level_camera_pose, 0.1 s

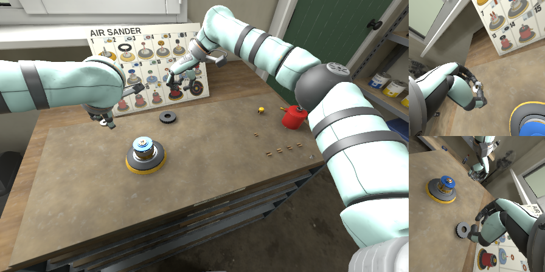R -48 311 465, -1 100 0, -98 -1 -18, 4, tips 14 27 90, 15 51 92, 5 36 62. L -248 355 341, 1 100 1, 86 0 -51, 9, tips 14 -24 90, 15 -55 92, 5 -37 54. Base. Head -21 36. Camera 476, 6 74 67, 100 -8 0
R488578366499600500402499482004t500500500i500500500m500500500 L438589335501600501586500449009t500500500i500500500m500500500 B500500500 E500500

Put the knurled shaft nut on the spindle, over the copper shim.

L451587331502600500589499454000t500496499i500503499
